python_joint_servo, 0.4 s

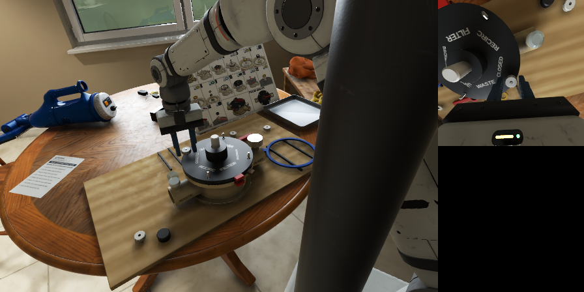R joints -78 31 86 0 63 -154, 183 575 129, -1 1 -100, -79 62 1, 34. Torso joints 355. Base. Camera -214 145 529, 64 51 -57, 56 -82 -10
arm.servo_j([-1.357, 0.547, 1.496, 0.009, 1.094, -2.696])
arm.gripper.move(0.034)
torso.move(0.355)
base.move(0.000, 0.000, 0.000)

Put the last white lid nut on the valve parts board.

arm.servo_j([-1.359, 0.546, 1.498, 0.001, 1.093, -1.793])
